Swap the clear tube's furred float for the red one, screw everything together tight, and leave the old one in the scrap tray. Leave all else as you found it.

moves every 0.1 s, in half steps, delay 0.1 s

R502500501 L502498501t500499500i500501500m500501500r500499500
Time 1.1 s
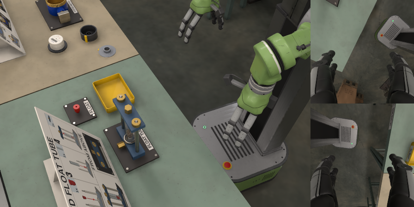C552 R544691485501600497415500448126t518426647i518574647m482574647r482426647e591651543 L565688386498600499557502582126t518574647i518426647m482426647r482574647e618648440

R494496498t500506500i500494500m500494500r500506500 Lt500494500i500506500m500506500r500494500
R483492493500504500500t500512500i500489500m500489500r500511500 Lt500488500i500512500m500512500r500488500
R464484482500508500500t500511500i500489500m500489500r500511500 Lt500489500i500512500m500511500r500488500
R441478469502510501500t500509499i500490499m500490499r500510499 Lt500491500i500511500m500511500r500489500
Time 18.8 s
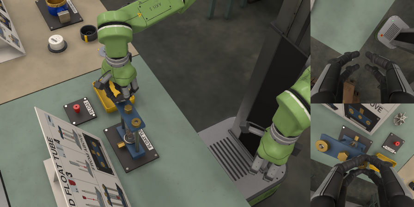C552 R479691409500600501411500546000t519501643i518509648m482504645r482494645e533624463 L571688352498600499547502588012t518514646i518486646m482486646r482514646e617650412

hold
R502500504500508500500
R502498504500522500500t499513492i500468480m500474484r500526484e497516498 Le498498499
R499498504500560500500t499501498i500484491m500489494r500511494
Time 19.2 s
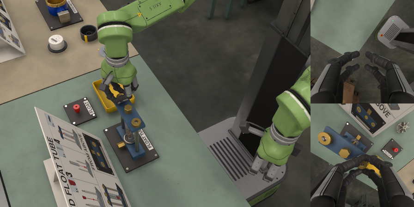C552 R479691409500600501407500537000t519501644i518509648m482504645r482494645e534624464 L571688352498600499547502588012t518514646i518486646m482486646r482514646e617649412

R499496504498596499500t499489502i500500497m500505500r500496500
R502496504500616500500t499487503i500505499m500509501r500492501
R502496504500620500500
R503496502500618500500t500494502r500494502
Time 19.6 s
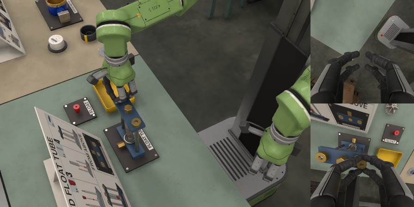C552 R479690409501600501443500582001t519491645i518509646m482508645r482492645e533628464 L571688352498600499547502588012t518514646i518486646m482486646r482514646e617649412

R500496503500618500500
R502498501500618500500t501500500r500499500
R502498501500618500500t500501500
R500500503500618500500
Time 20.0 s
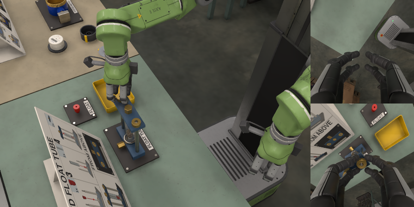C552 R479690409501600500522500597011t519486647i518513647m482513646r482486647e533633464 L571688352498600499547502588012t518514646i518486646m482486646r482514646e617649412

R500498503500618500500
R500498503502618501500
R503498502502618501500
R503498502500618500500
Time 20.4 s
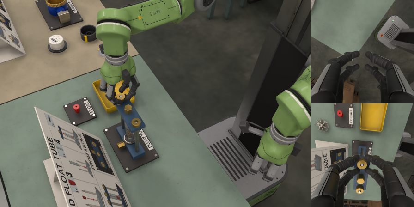C552 R479690409500600500582500557010t519487647i518513647m482513646r482486646e533637463 L571688352498600499547502588012t518514646i518486646m482486646r482514646e617649412

R502498501500618500500
R499498502500618500500
R502500501500618500500
R502500504500618500500
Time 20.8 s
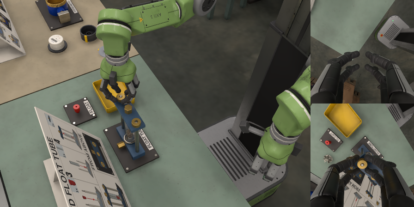C552 R479690409500600500597500478010t519487647i518513647m482513646r482486646e533641463 L571688352498600499547502588012t518514646i518486646m482486646r482514646e617649412

R500498503500618500500
R500498503500618500500
R502498501500618500500
R502498501500618500500
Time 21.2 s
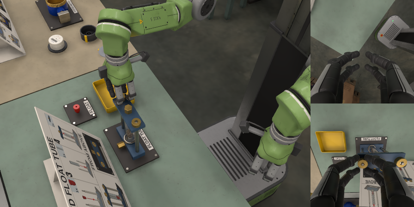C552 R479690409500600500539500408010t519487647i518513647m482513646r482486646e532644462 L571688352498600499547502588012t518514646i518486646m482486646r482514646e617649412

R500498503499618502500
R502500504500618500500
R502500504500618500500
R500500503500618500500
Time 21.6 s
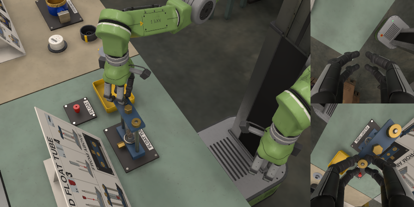C552 R479690409500600500458500409010t519487647i518513647m482513646r482486646e532647462 L571688352498600499547502588012t518514646i518486646m482486646r482514646e617649412

R500502503499618502500
R500502503499620502500
R503502502500610500500
R503500502500572500500
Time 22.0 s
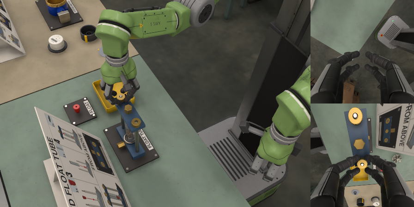C552 R479691409500600500405500470010t519487647i518513647m482513646r482486646e531650461 L571688352498600499547502588012t518514646i518486646m482486646r482514646e617649412

hold
hold
R500498503500500500500
hold
hold
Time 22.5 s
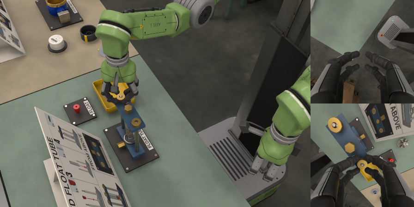C552 R479691409500600501400500502010t519487647i518513647m482513646r482486646e531650461 L571688352498600499547502588012t518514646i518486646m482486646r482514646e617649412

Rt500504500i500497500m500498500r500502500
Rt500506500i500495500m500495500r500504500
Rt500506500i500495500r500504500
Rt500501499i500495500m500495500r500505500
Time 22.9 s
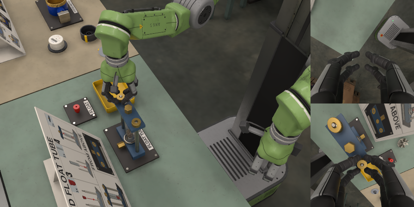C552 R479691409500600501400500502005t519490647i518511647m482512647r482488646e531650461 L571688352498600499547502588012t518514646i518486646m482486646r482514646e617649412

Ri500494500m500495500r500505500
Rm500495500r500505500
Rt500502499i500497498m500499499r500501499
Rt500507498i500491495m500492496r500507496
Rt500511496i500485492m500487493r500513493
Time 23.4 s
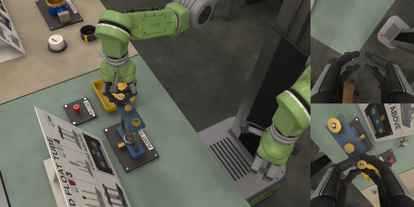C552 R479691409500600501400500502000t519490647i518507647m482507647r482493647e531650461 L571688352498600499547502588012t518514646i518486646m482486646r482514646e617649412

Rt500510496i500486493
Rt500510495i500484492m500486493r500514493
R502496504500492500500t500511495i500483491m500484492r500516492
R502496504500478500500t499510495i500485492m500486493r500514493
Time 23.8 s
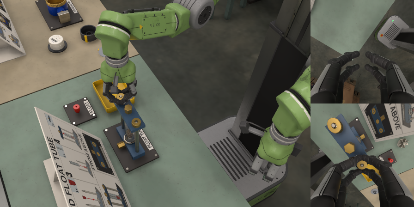C552 R479691409500600501400500502000t519493646i518505646m482505646r482494645e531650461 L571688352498600499547502588012t518514646i518486646m482486646r482514646e617649412

R502496504498442499500t499511495i500483491m500484492r500516492
R502496504498406499500t499512494i500481490m500482491r500518491
R502496504500386500500e502484504
R502496504499382502500
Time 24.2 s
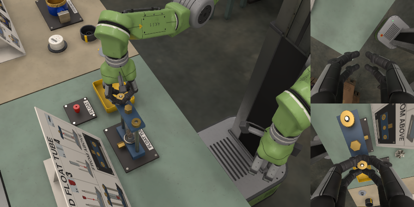C552 R479691409500600500406500465000t519494646i518505646m482505646r482494645e531650461 L571688352498600499547502588012t518514646i518486646m482486646r482514646e617649412

R502496504500382500500
R499498504500380500500
R500498503500382500500
R502496504500382500500
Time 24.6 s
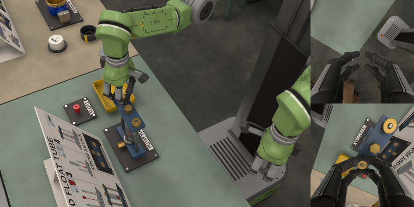C552 R479691409500600500454500411000t519494646i518505646m482505646r482494645e532647462 L571688352498600499547502588012t518514646i518486646m482486646r482514646e617649412

R501496506500382500500
R499498504500382500500
R500498503500382500500
R502496504500380500500
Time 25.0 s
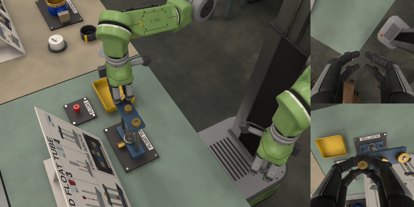C552 R479691409500600500534500406000t518494646i518505646m482505646r482494645e532645462 L571688352498600499547502588012t518514646i518486646m482486646r482514646e617649412

R502496504500380500500
R499498504500382500500
R499498504500382500500
R502496504500382500500
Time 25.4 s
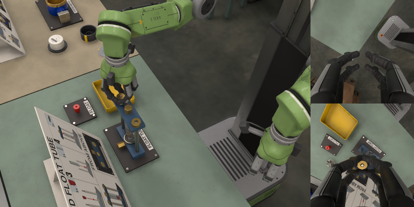C552 R479691409500600500593500463000t518494646i518505646m482505646r482494645e533642463 L571688352498600499547502588012t518514646i518486646m482486646r482514646e617649412

R502498504500380500500
R499498504498382499500i500481490
R499498504498382499500
R500496503499380502500
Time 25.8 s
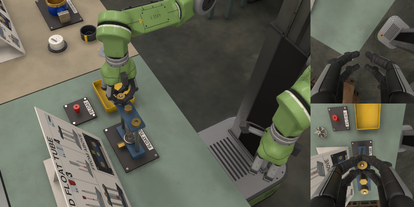C552 R479691409501600500585499553000t518494646i518505646m482505646r482494646e533639463 L571688352498600499547502588012t518514646i518486646m482486646r482514646e617649412

R500496503499382502500
R500498503500382500500
R500498503500382500500t500512494
R500498503500380500500
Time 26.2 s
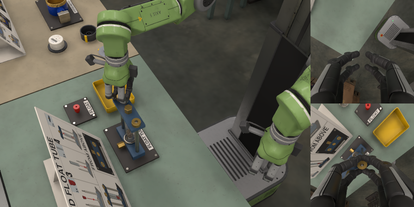C552 R479691409501600500517500598000t518494646i518505646m482505646r482494646e533636463 L571688352498600499547502588012t518514646i518486646m482486646r482514646e617649412

R500498503500380500500
R500496503500382500500
R502498504498382499500
R502498504498390499500
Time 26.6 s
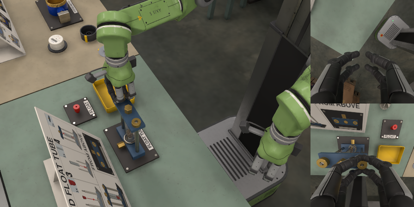C552 R479690409500600501438499579000t519494646i518505646m482505646r482494646e533632463 L571688352498600499547502588012t518514646i518486646m482486646r482514646e617649412

R502498504500428500500
hold
Rt500510495i500484492m500485492r500515493
Rt500508496i500486493m500488494r500512494
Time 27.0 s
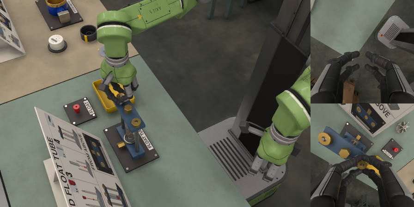C552 R479690409500600501407500537000t519494646i518505646m482505646r482494646e533630463 L571688352498600499547502588012t518514646i518486646m482486646r482514646e617649412

hold
R500498503498508499500t499504498i500492496m500493496r500508496
R500498503498522499500t499498500i500501499m500502499r500499499
R502496504500558500500t500493501i500508501m500508501r500493501
R502496504502594501500i500508501
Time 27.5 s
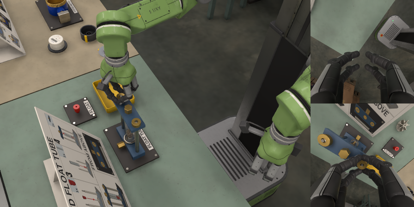C552 R479690409501600500410501543000t519493646i518505646m482506646r482494645e533630463 L571688352498600499547502588012t518514646i518486646m482486646r482514646e617649412

R502496504500612500500i500508501r500494501
R500496503499616502500t500498500i500504500
R500498503499618502500i500501500r500499500
R502500501500618500500
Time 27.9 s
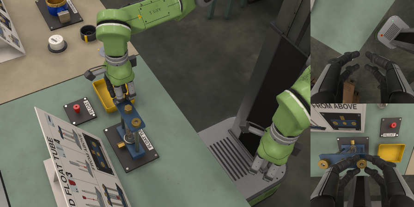C552 R479690409501600500451500587011t519487647i518513647m482512647r482487646e533634464 L571688352498600499547502588012t518514646i518486646m482486646r482514646e617649412

R502500501500618500500
R502498501500618500500
R502498504500618500500
R500498503500618500500
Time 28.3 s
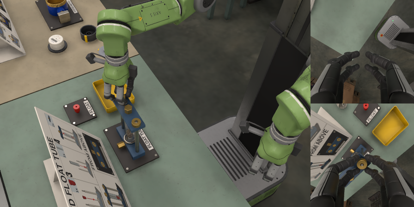C552 R479690409500600500542500591012t519486647i518514647m482513647r482486646e533638463 L571688352498600499547502588012t518514646i518486646m482486646r482514646e617649412

R500498503500618500500
R502498501500618500500
R503498502500620500500
R502498501500620500500
